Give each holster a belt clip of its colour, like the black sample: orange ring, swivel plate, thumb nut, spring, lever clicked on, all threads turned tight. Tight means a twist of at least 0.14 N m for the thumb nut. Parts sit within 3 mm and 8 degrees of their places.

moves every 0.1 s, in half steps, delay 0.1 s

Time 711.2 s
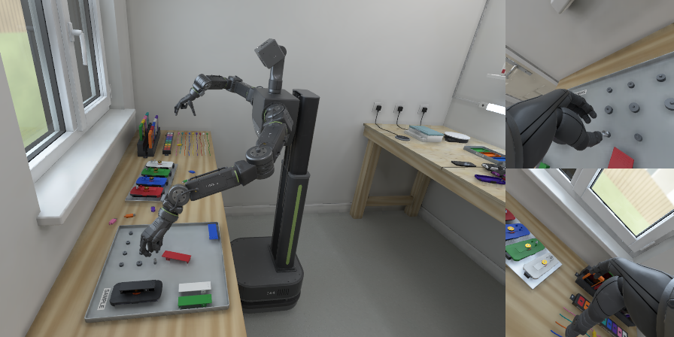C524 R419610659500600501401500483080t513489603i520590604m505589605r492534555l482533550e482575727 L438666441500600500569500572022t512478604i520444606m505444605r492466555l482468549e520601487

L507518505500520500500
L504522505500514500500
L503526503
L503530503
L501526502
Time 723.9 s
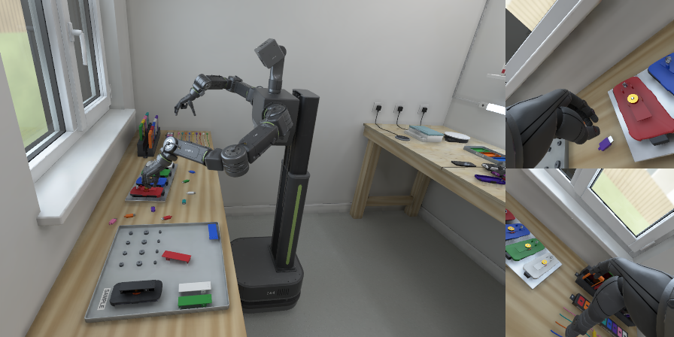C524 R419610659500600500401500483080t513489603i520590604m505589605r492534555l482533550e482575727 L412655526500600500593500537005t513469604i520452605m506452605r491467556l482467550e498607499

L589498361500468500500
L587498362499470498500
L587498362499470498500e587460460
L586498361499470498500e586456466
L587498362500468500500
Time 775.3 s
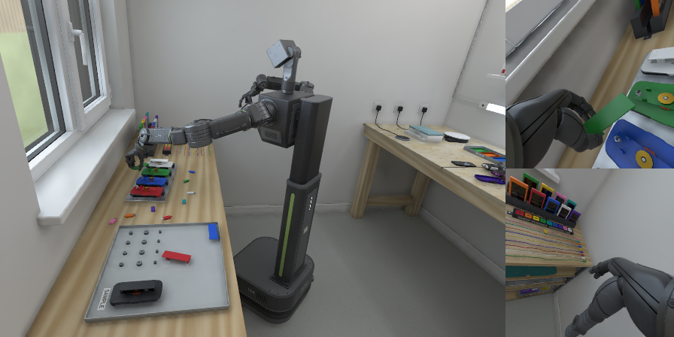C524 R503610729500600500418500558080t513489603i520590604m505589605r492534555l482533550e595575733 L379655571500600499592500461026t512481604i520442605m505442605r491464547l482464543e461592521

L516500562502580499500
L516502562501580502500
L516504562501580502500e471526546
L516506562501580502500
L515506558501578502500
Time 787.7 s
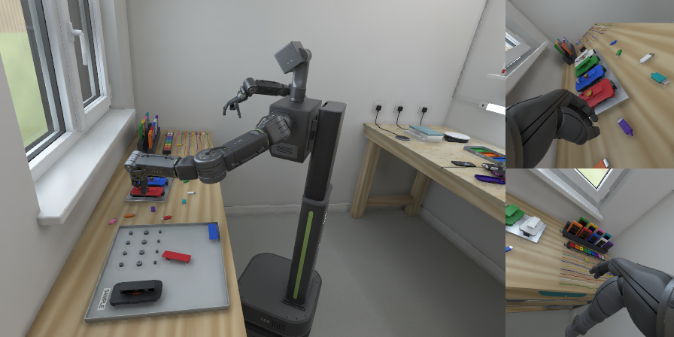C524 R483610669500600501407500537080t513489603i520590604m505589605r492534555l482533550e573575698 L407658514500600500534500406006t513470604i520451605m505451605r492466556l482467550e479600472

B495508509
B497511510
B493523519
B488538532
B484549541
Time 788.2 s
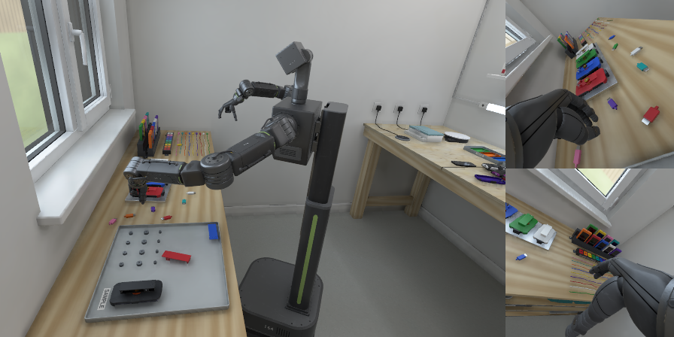C524 R477612658500600499405501531080t513489603i520590604m505589605r492534555l482533550e566575688 L410657497500600499539499408006t513470604i520451605m505451605r492466556l482467550e486601457

B482556547
B481559548
B482556547
B484549542
B488539534
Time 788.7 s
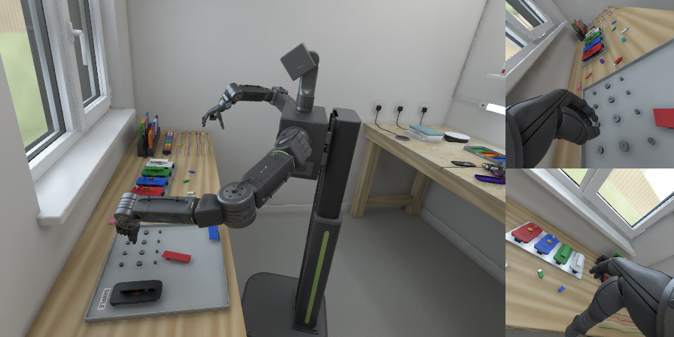C524 R463610607500600501401500515080t513489603i520590604m505589605r492534555l482533550e546575656 L423658438500600500554500416006t513470604i520451605m505451605r492466556l482467550e504600415

B492527522
B496513510
hold
hold
hold
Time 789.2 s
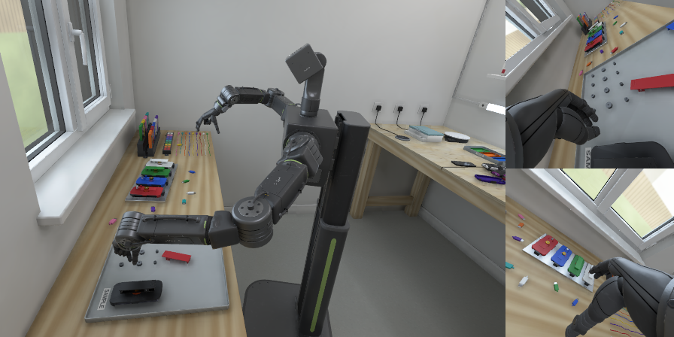C524 R460610592500600501400500509080t513489603i520590604m505589605r492534555l482533550e539576641 L430657421500600500558500419006t513470604i520451605m505451605r492466556l482467550e514600398

hold
hold
hold
hold
hold
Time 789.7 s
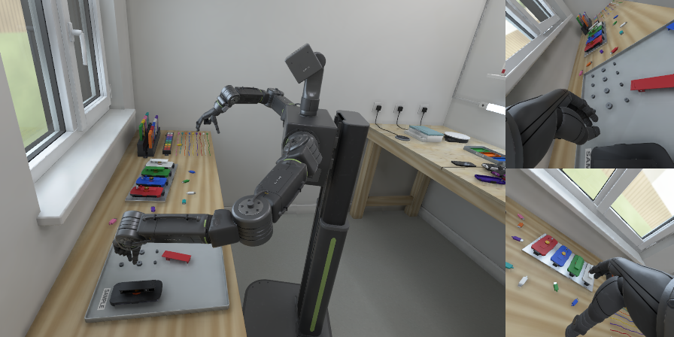C524 R460610592500600501400500509080t513489603i520590604m505589605r492534555l482533550e538575642 L430658421500600500558500419006t513470604i520451605m505451605r492466556l482467550e514600398

hold
hold
hold
L513492518500514500500t500503500i500497500m500497500
L525486539500530500500t500509500i500492500m500492500
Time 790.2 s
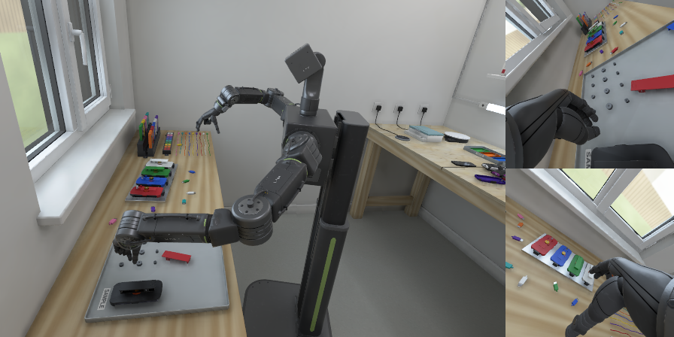C524 R460610592500600501400500509080t513489603i520590604m505589605r492534555l482533550e539575642 L430657421500600500558500419006t513470604i520451605m505451605r492466556l482467550e514600398

L542484567500552500500t500514500i500487500m500487500
L554486588500566500500t500516500i500484500m500484500
L562496600500578500500
L564508603502580499500i500494500
L561528596502576499500
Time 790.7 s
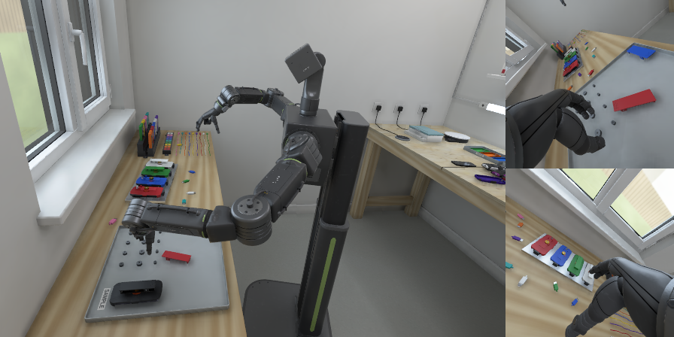C524 R460610592500600501400500509080t513489603i520590604m505589605r492534555l482533550e539575642 L439656436500600499522499402042t513487604i520433605m505433605r492466556l482467550e514601399

L553544584502566499500
L538550560502548499500
L524544535502528499500
L513528515
hold
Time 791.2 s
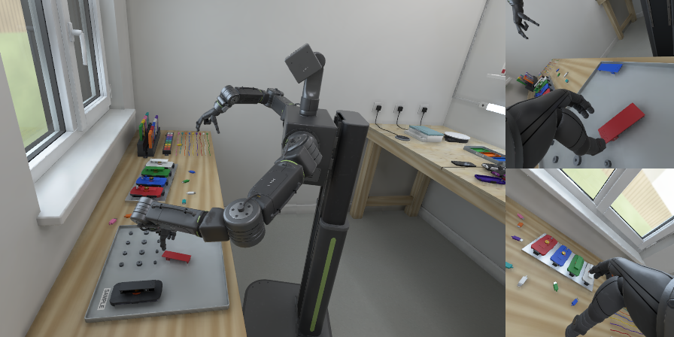C524 R460610592500600500400500509080t513489603i520590604m505589605r492534555l482533550e538575642 L448664449500600500485500401044t513489604i520432605m505432605r492466556l482467550e510606403

hold
hold
hold
L503510497498502501500
L503520497
L505536496e495508507
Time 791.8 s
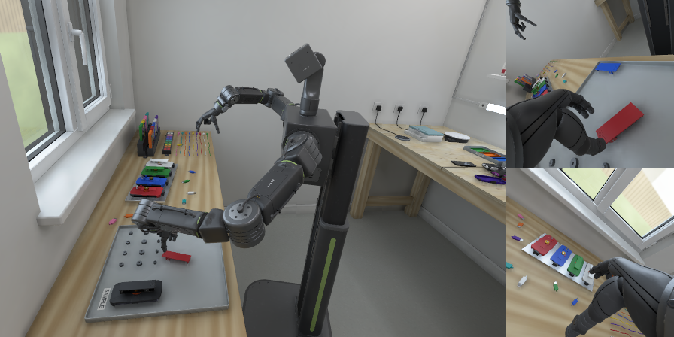C524 R460610592500600500400500509080t513489603i520590604m505589605r492534555l482533550e539575642 L448666450500600500484500401044t513489604i520432605m505432605r492466556l482467550e510607404

L503544497
L503544497501502502500
L502538499
L503526500
L503516500
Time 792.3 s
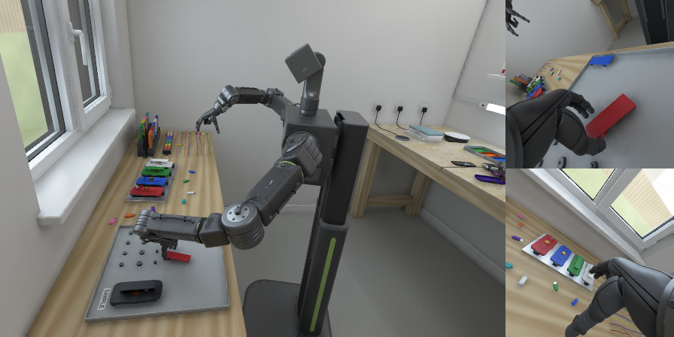C524 R460610592500600500400500509080t513489603i520590604m505589605r492534555l482533550e539575642 L448674449500600500482500402044t513489604i520432605m505432605r492466556l482467550e509610405

hold
hold
hold
Lt500494500i500505500m500505500
hold
Li500505500m500505500
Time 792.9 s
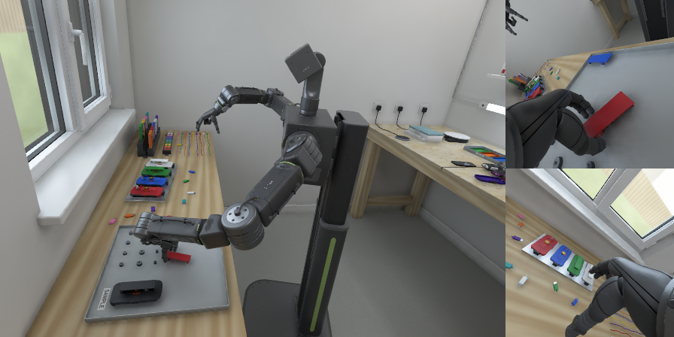C524 R460610592500600500400500509080t513489603i520590604m505589605r492534555l482533550e539575642 L448676449499600500482500402042t513488604i520433605m505433605r492466556l482467550e509611406

Lt500496500i500505500m500505500
Lt500496500i500504500m500505500
Li500505500m500505500
Lt500499500i499500500m501500500
Lt500493498i500502499m500502499r500500499
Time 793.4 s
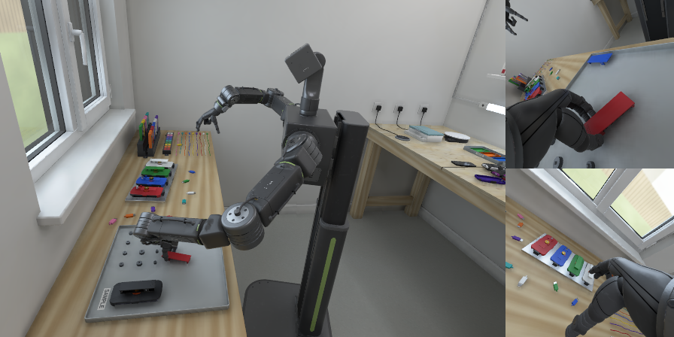C524 R460610592500600500400500509080t513489603i520590604m505589605r492534555l482533550e539575642 L448676449499600500482500402029t513482605i520440605m505441605r492466556l482467550e509611406

Lt501485497i499505499m500505498r500500497l501500498
Lt502482495i499509498m499508497
hold
L501492502i499510498m500510497r500500498l501500498
L501482502t501484496r500500498
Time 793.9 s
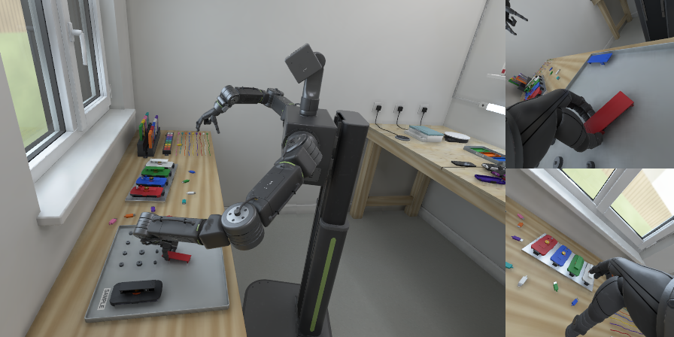C524 R460610592500600500400500509080t513489603i520590604m505589605r492534555l482533550e539575642 L448676449499600500482500402027t513480604i519440605m505441605r492466553l482467548e509611406

L500468500r500500498l500500498
L502452499
L502434499t501482495m499508497r500500498l500500498
L502424499e500464484
L503422500e500460484
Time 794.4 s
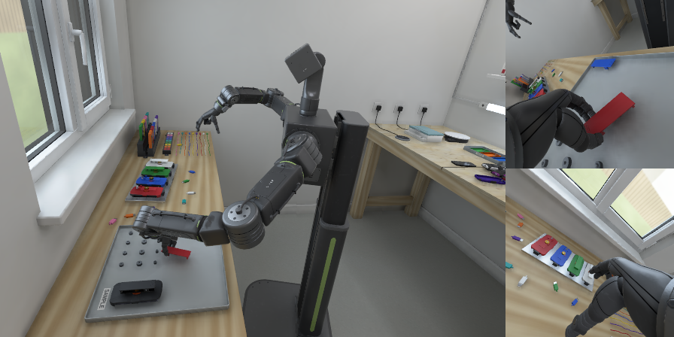C524 R460610592500600500400500509080t513489603i520590604m505589605r492534555l482533550e539575642 L448669449499600500482500402027t513481604i519441605m505442605r492466550l482467545e510608404

L503436500r500499498l500499499e495462488
L503460500
hold
hold
hold
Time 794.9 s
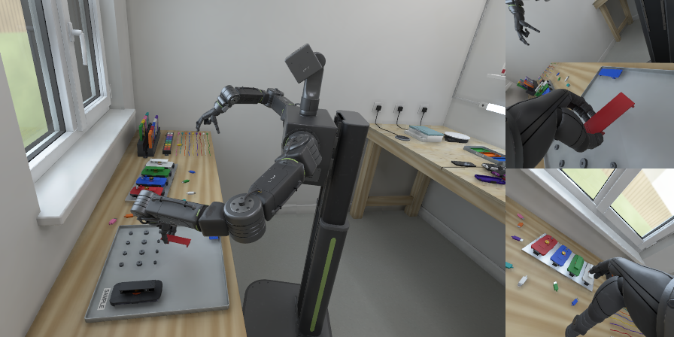C524 R460610592500600500400500509080t513489603i520590604m505589605r492534555l482533550e539575642 L448658449499600500482500402027t513481604i519441605m505442605r492466548l482466544e510602401

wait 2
B500500499
B500497491
B501491476
B502484459
L502496509497500500500 B502479445
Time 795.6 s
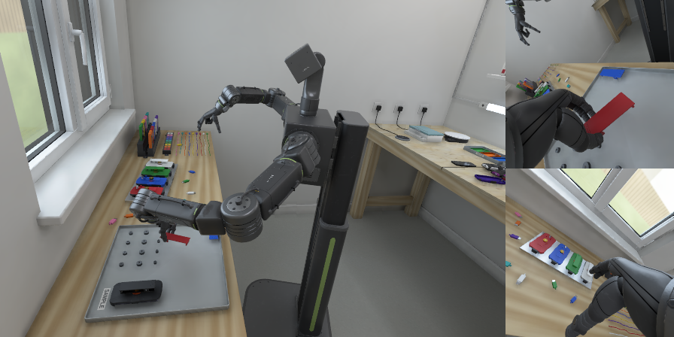C524 R462610596500600501401500512080t513489603i520590604m505589605r492534555l482533550e542575644 L446658453499600501479501402027t513481604i519441605m505442605r492466548l482466544e506602405

B502475435
Lt500482495i500509498m500508498r499499499l500499499 B502474430
B502474431
B501476437
B501480447
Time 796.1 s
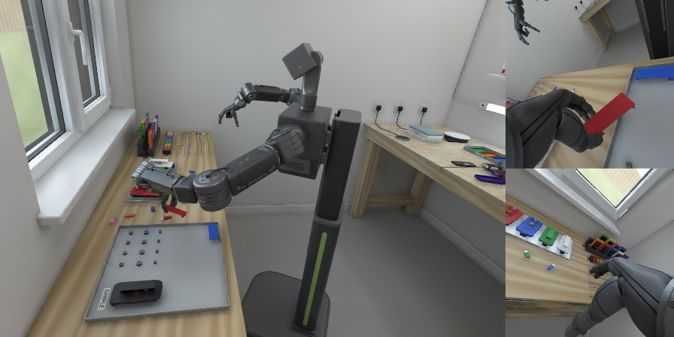C524 R485610633500600500406500535080t513489603i520590604m505589605r492534555l482533550e573575660 L437657497500600499458499409027t512480604i520441605m505441605r491465547l482465543e484602435

B501486461
B501492478
B502497489
B505497484
Lt503483496m500509497r500499500 B510495468
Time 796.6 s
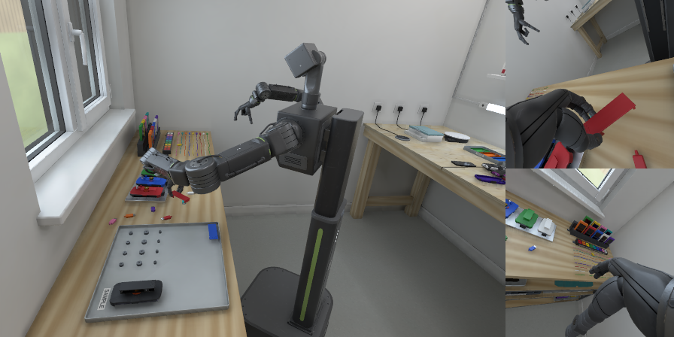C524 R501610649500600500411500546080t513489603i520590604m505589605r492534555l482533550e592575666 L436657521499600499447499415027t511480604i520441605m505441605r491465547l482465543e475602454

B515491451
B519489439
B521486432
B521486430
B520487432
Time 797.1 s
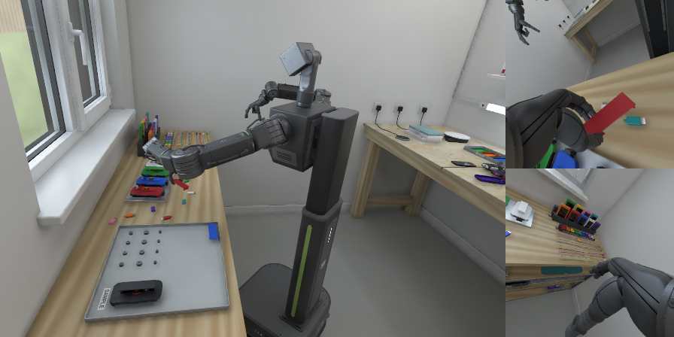C524 R517610669500600500421500561080t513489603i520590604m505589605r492534555l482533550e610576669 L431658554500600500433500426027t512481604i521441605m505441605r491464547l482465543e458602481

B518489440
B514491452
B509494468
B504497485
hold
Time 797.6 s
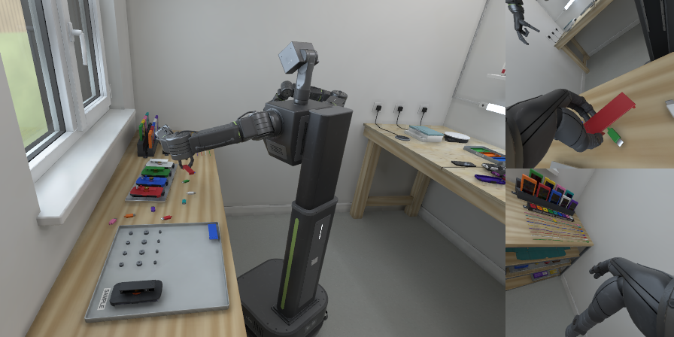C524 R540610687500600500434500575080t513489603i520590604m505589605r492534555l482533550e631575668 L433658591499600500420499441027t512481604i521441605m505441605r491464547l482465543e445602513

hold
hold
hold
hold
hold
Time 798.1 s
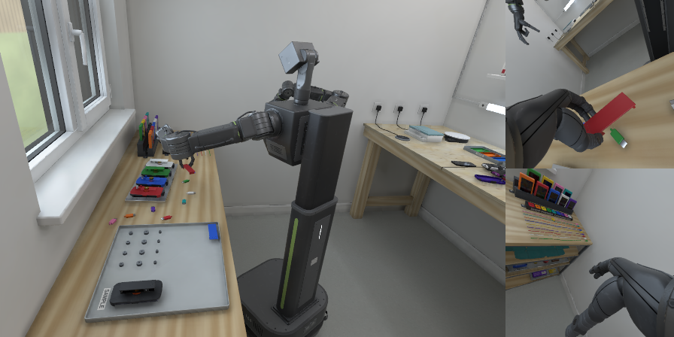C524 R541610686500600500434500575080t513489603i520590604m505589605r492534555l482533550e632575668 L433658591499600500419500441027t512481604i521441605m505441605r491464547l482465543e445602514

Lt503482495
hold
hold
hold
L483492480500488500500
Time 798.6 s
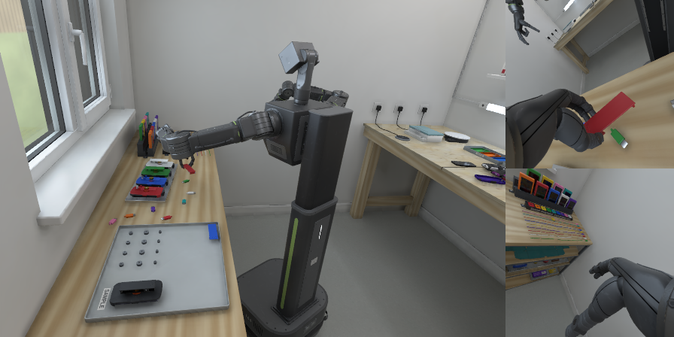C524 R541610687500600500434500575080t513489603i520590604m505589605r492534555l482533550e632575668 L434658591499600500419499441027t514480604i521441605m505441605r491464547l482465543e445602514

L462486459500476500500
L432484427500456500500
L411486405502442499500
L396492391500434500500
L390494386500430500500
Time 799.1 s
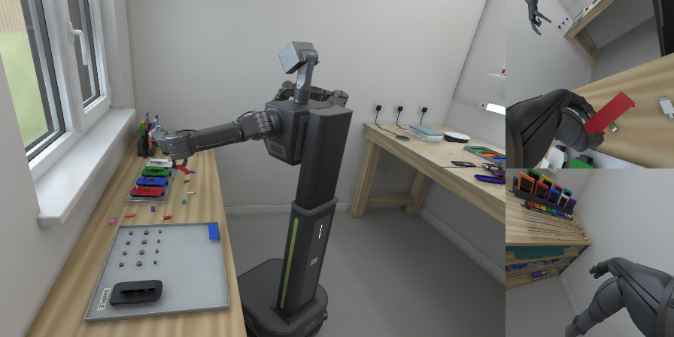C524 R541610687500600500434500575080t513489603i520590604m505589605r492534555l482533550e632575668 L424656582500600500433500426027t514480604i521441605m505441605r491464547l482465543e447598506

L388500385500430500500
L391502385500430500500
L395508390498432501500
L406512399498438501500
L424518420500452503500
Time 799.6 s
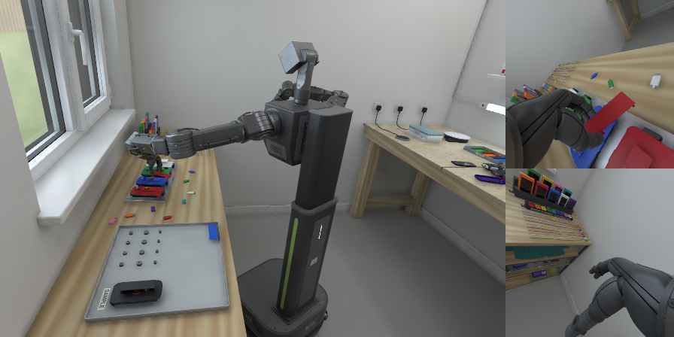C524 R541610687500600500434500575080t513489603i520590604m505589605r492534555l482533550e632575668 L401656559501600500476500403027t514480604i521441605m505441605r491464547l482465543e450593495

L448522442500466503500
L470516468498480501500
L488508486498490501500
L499502496
hold
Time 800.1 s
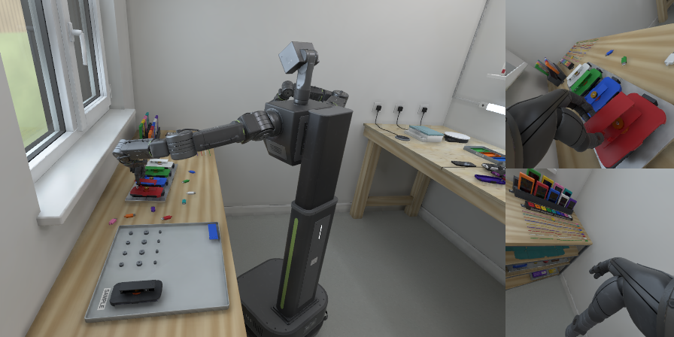C524 R540610686500600500434500575080t513489603i520590604m505589605r492534555l482533550e632575668 L390659548500600500500500400027t514480604i521441605m505441605r491464547l482465543e451594495

hold
Lt501483496
hold
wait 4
L503498497503500497500
L502502493507498496500
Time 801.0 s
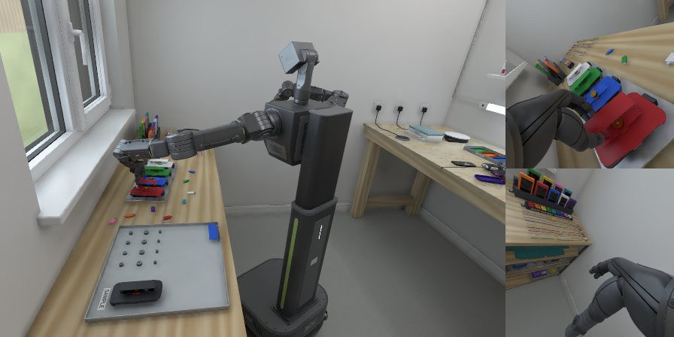C524 R540610686500600500434500575080t513489603i520590604m505589605r492534555l482533550e632575668 L390660548500600500500500400027t514481605i521441605m505441605r491464547l482465543e451594494

L502506490515496495500
L504508486516496494500
L504508486517496496500
L504508489515498495500
L502510493
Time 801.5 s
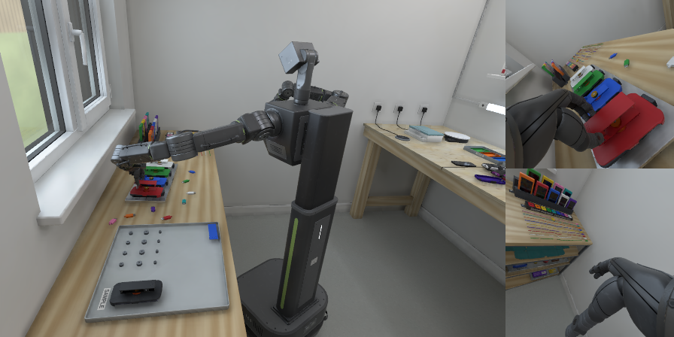C524 R540610686500600500434500575080t513489603i520590604m505589605r492534555l482533550e632575668 L390661546503599509503509400027t514481605i521441605m505441605r491464547l482465543e451595494

L503510497504500499500
L503508500
hold
hold
L501500502
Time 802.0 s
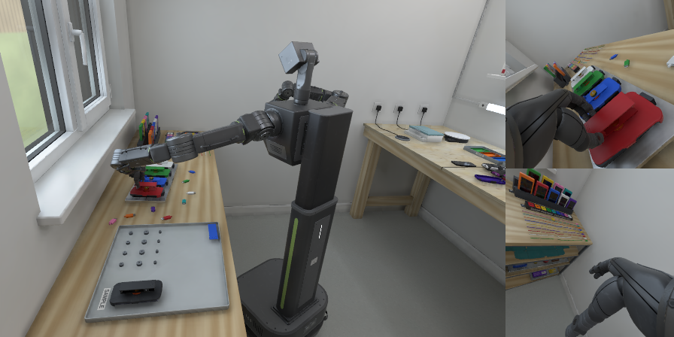C524 R540610687500600500434500575080t513489603i520590604m505589605r492534555l482533550e632575668 L390663546504599512503512401027t514481605i521441605m505441605r491464547l482465543e451596494

hold
hold
L501498502
L503500500
L503502500t500482495e498496504
hold
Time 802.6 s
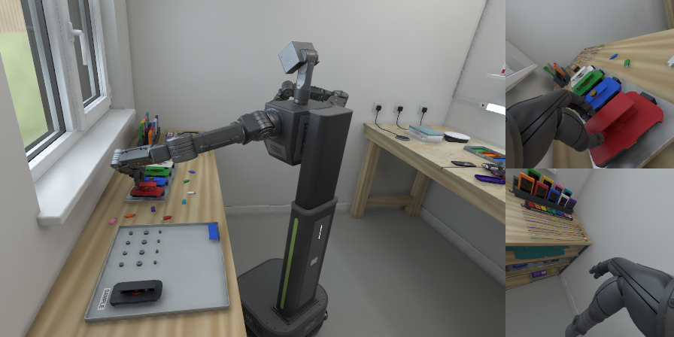C524 R540610686500600500434500575080t513489603i520590604m505589605r492534555l482533550e632575668 L390663546504599512503512401027t514481605i521441605m505442605r491464547l482465543e451597495

L503502500
hold
L503502500497500500500
L501504502492500499500
L503504503486500499500
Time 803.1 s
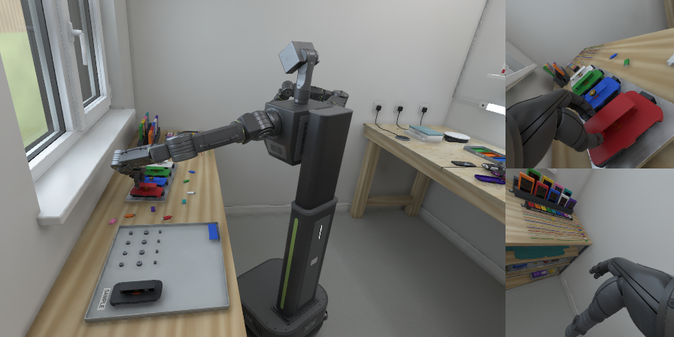C524 R540610686500600500434500575080t513489603i520590604m505589605r492534555l482533550e632575668 L390664546504599512503512401027t513481604i520442605m505442605r491464547l482465543e451596495

L503504503482500500500
L503504503483500501500t501489498i499505499m500505498
Lt500498500i500501500m500501500
L501500502t500501500i500499500m500499500
Lt500501500i500498500m500499500
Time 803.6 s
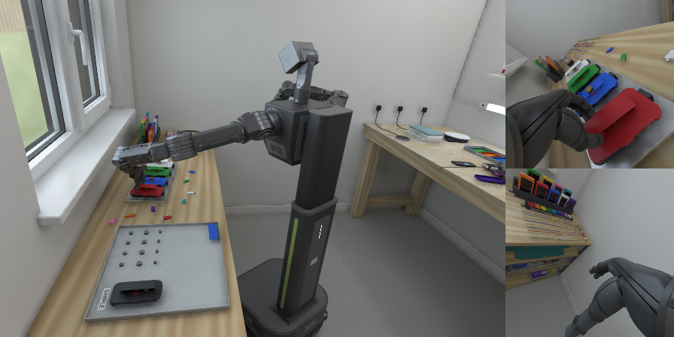C524 R540610687500600500434500576080t513489603i520590604m505589605r492534555l482533550e632575668 L390665546504600502503502400028t512482605i520441605m506441605r491464547l482465543e450596496

Lt500501500i500498500m500498500
Lt500502500i500497500m500497500
Lt500506500i500495500m500494500r500500501l500500501
Lt500504500r500503503l500501502
Lr500502505l500502505
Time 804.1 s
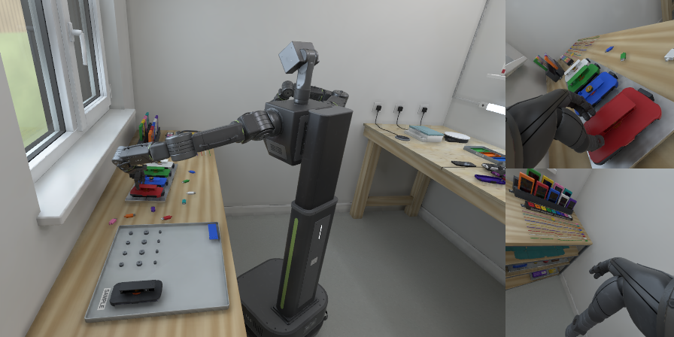C524 R540610687500600500434500575080t513489603i520590604m505589605r492534555l482533550e632575668 L390665547504600501503501400036t512485605i521437606m506437605r491464547l482465543e450596497

Lr500501503l500501504
Lr500500502
Lr500500502l501500501
Ll501500501
Lr500500502l501500501
Lr500500502l500500501
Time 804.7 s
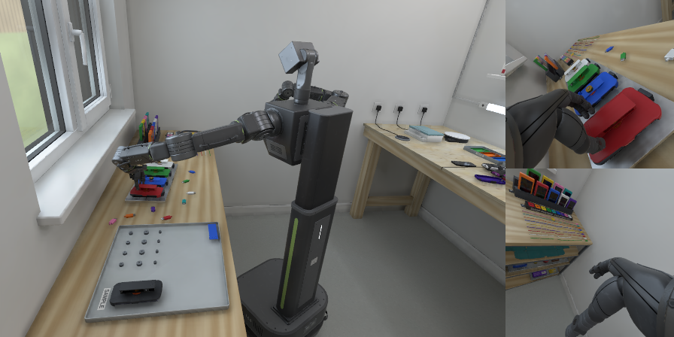C524 R540610686500600500434500575080t513489603i520590604m505589605r492534555l482533550e632575668 L390665547504600501503501400041t512488605i520434606m506434605r491466554l482467548e450596497

Ll500500501
Ll500500501
L503494500497500503500r500500501
L504486499498500507500
L504478499497500508500
L504474499t500498500i499502500m500502500
L506476500t500492500i499508500m500508500
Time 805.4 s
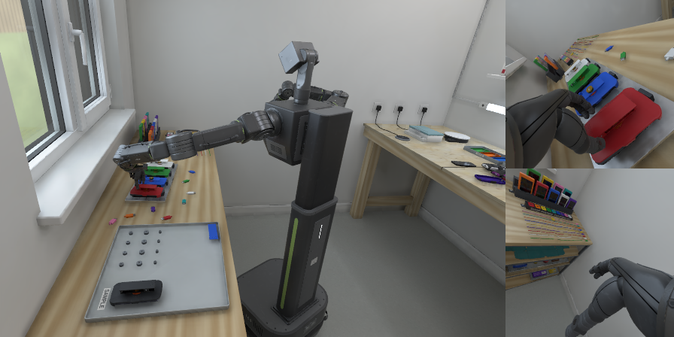C524 R540610687500600500434500575080t513489603i520590604m505589605r492534555l482533550e632575668 L390664546501600500503500400041t512488605i520434606m506434605r491466555l482467550e451594495

L508480501t500487500i500513500m500512500
L513484500t500488500i500513500m500513500
L517488499t500489500i500506500
L520492499t500495500i500505500m500506500
L520496499t500498499i500503499m500502499
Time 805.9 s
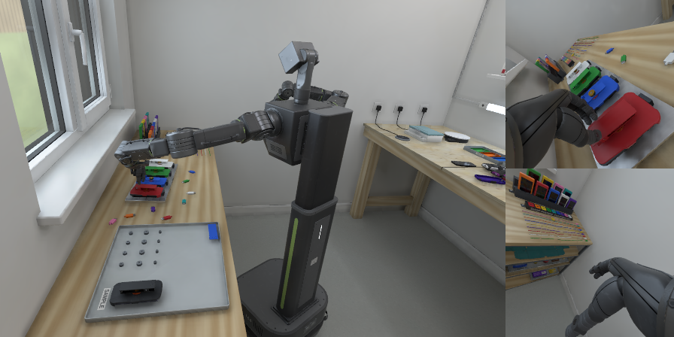C524 R540610687500600500434500575080t513489603i520590604m505589605r492534555l482533550e632575668 L392660547500600499503499400013t512474605i520448606m506448606r491466556l482467550e452591492

L520500499t500498500m500502500
L517502499t500499500i500501500
L514502498
L513504500
L510506499
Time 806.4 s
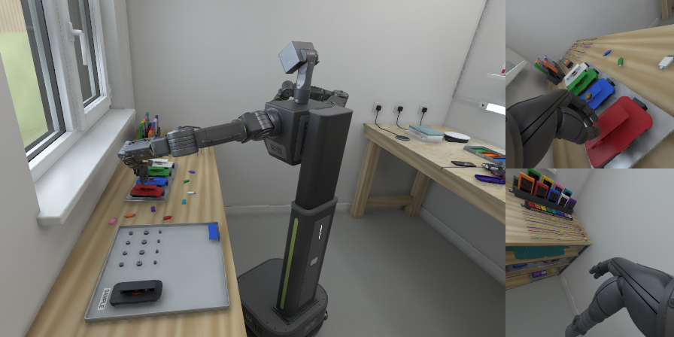C524 R540610687500600500434500575080t513489603i520590604m505589605r492534555l482533550e632575668 L395660546500600499503499400007t513470605i520451605m506451606r491466556l482467550e453589490

L507506499
L504506499
L504508499
L503510500
L503512500
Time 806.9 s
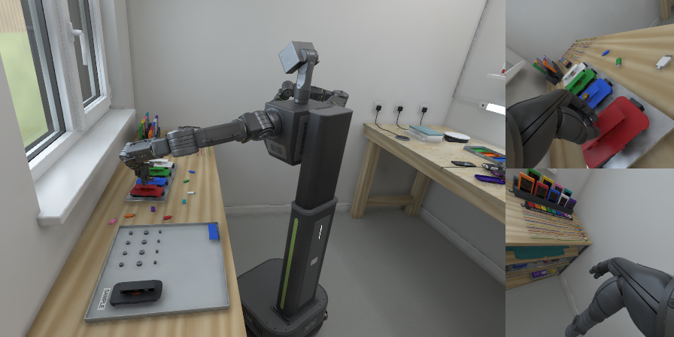C524 R540610687500600500434500575080t513489603i520590604m505589605r492534555l482533550e632575668 L396662546500600499503499400006t513470605i520451606m506451606r491466556l482467550e453589490

L503512500
L502514499
L503516497
L502520499
L502524499
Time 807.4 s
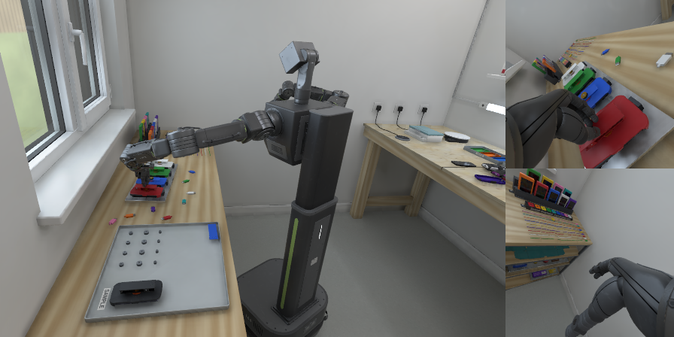C524 R541610687500600500434500575080t513489603i520590604m505589605r492534555l482533550e632575668 L396663546500600500503500400006t512471605i520452605m506452605r491466556l482467550e453590490

L502528499
L500530497t501498499m499499500
L500532497i500499500
L500534497
Lm500499500
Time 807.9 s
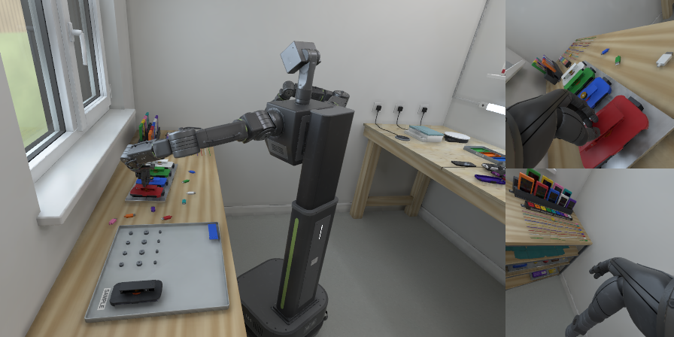C524 R542610687500600500434500575080t513489603i520590604m505589605r492534555l482533550e631575668 L396664547500600500503500400007t512471604i520452605m505452605r491466556l482467550e453591491

L500534497t501496500i500501500m500501500
Lt502490497i499504499m500504498r500500498l500500499
L500526497t502484495i499507498m500507497l501500498
L500516497t503483494m500506497r500500497
L498504501t502486495l501500498
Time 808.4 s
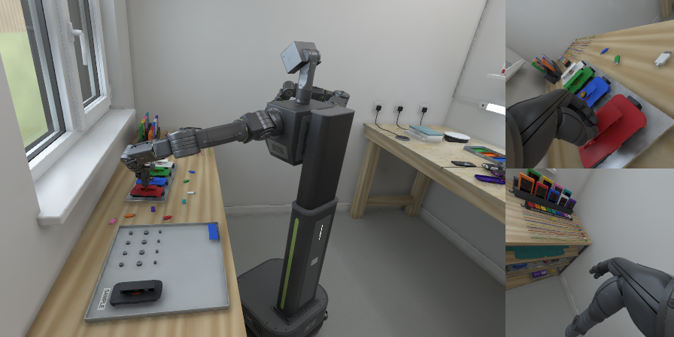C524 R542610686500600500434500575080t513489603i520590604m505589605r492534555l482533550e631575668 L397664546500600499503499400000t512465602i519457603m505456603r492466554l482467548e453591491

L500492500t502493498i500501500m500501500r500500498l500500498
L500480500t501496499i500499500r500500498l500500498
L502470499t501498500i500498501m500499501r500500498l500500498
L503470497t500507502i501495501m501495502r500499503l500500504
Lt500507502
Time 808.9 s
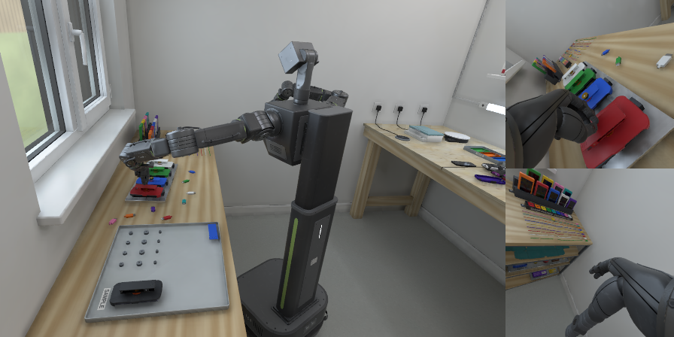C524 R540610687500600500434500575080t513489603i520590604m505589605r492534555l482533550e631575668 L396662546500600499503499400000t513463602i519455604m505455604r492467551l482467546e453590490

Li500497501m500497501
Lr500500502l500500501
hold
L502496499
L504492499501500502500
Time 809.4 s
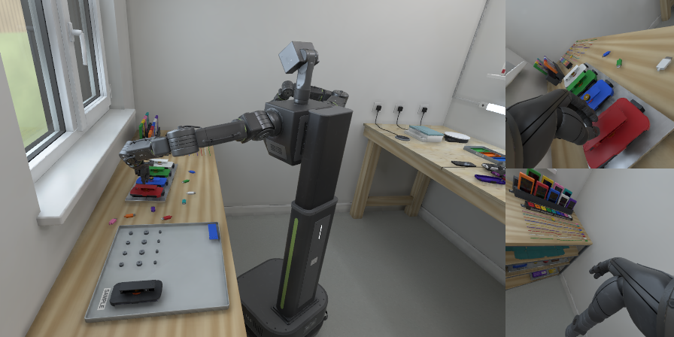C524 R540610687500600500434500575080t513489603i520590604m505589605r492534555l482533550e632575668 L396660546500600499503499400006t512470604i520451605m505452605r492466555l482467550e453589489

L504488499
L503484500
L503486500
hold
hold
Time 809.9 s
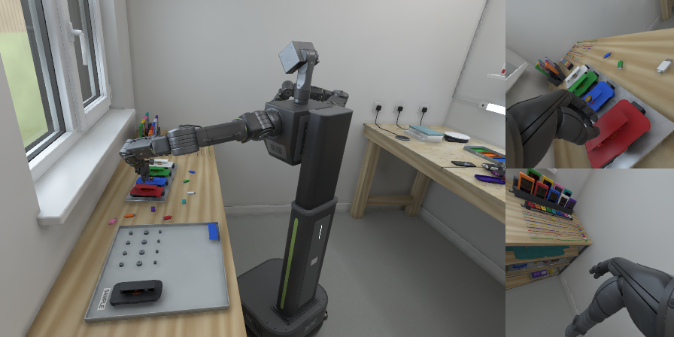C524 R541610686500600500434500575080t513489603i520590604m505589605r492534555l482533550e632575668 L396658546500600500503500400006t512470604i520451605m505452605r492466555l482467550e454587488

hold
L502498499
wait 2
B498499506
B494498516
B490497529
B486495540
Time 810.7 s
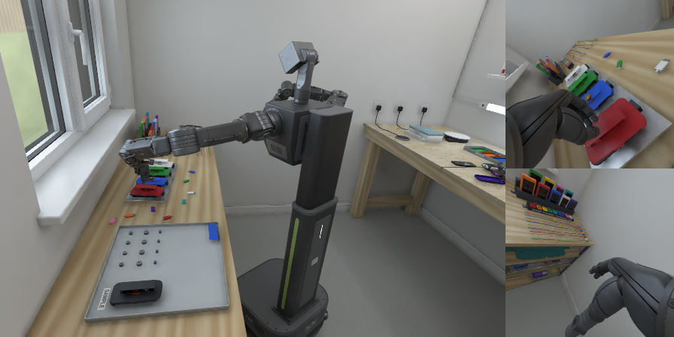C524 R538610686501600500433500574080t513489603i520590604m505589605r492534555l482533550e630575669 L397658543500600500505500400006t512470604i520451605m505452605r492466555l482467550e456587485

R505496496 B482493551
B478492560
B476491568
B474490574
B472490578
